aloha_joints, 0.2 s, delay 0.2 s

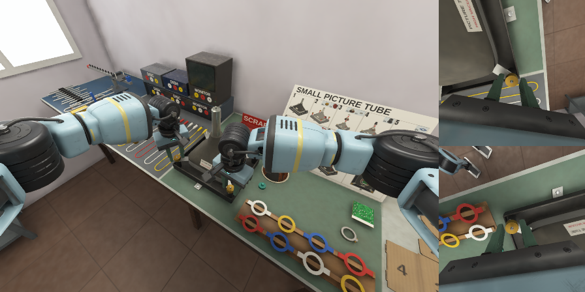R joints 108 17 -96 90 -98 81 -68, 500 -39 67, 0 0 -100, 62 79 0, 33. L joints 112 18 -101 58 -87 77 67, 637 161 71, 0 0 -100, -46 89 0, 33. Torso joints 406. Base. Head 0 44. Camera 196 0 554, 72 0 -70, -1 -100 0
[1.960, 0.322, -1.765, 1.016, -1.518, 1.347, 1.177, 0.30, 1.885, 0.301, -1.674, 1.567, -1.714, 1.421, -1.194, 0.30, 0.406, 0.000, 0.000, 0.000, -0.006, 0.772]

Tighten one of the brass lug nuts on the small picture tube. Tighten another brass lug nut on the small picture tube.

[1.960, 0.322, -1.765, 1.016, -1.519, 1.347, 1.251, 0.15, 1.887, 0.299, -1.677, 1.566, -1.713, 1.421, -1.263, 0.15, 0.406, 0.000, 0.000, 0.000, -0.006, 0.771]
